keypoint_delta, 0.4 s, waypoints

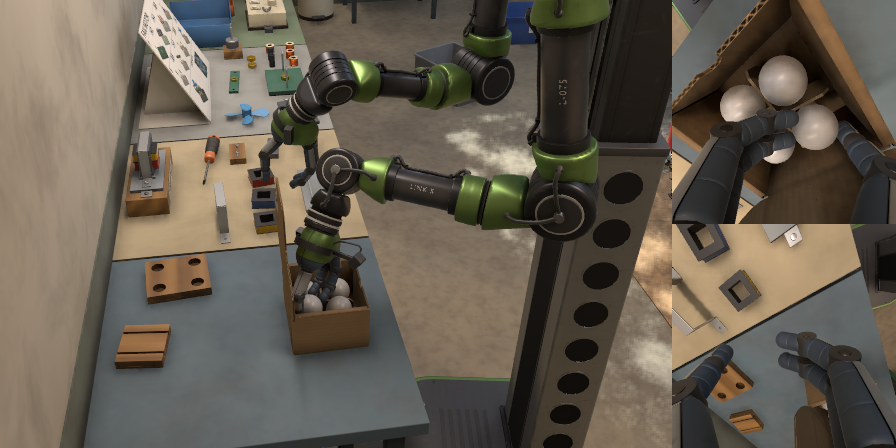R -86 757 1235, -4 100 0, 96 4 -26, 45, tips 0 -61 146, 12 1 142, -12 1 142. L -34 842 989, -1 100 9, -57 7 -82, 37, tips 0 59 145, 12 5 138, -12 5 138. Base. Camera 1734, 0 57 82, 100 1 0

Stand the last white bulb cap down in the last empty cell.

R500500500505500499496500501t500499500i500500500m500500500 L500508500508499512491501487t500489501i500506496m500505497
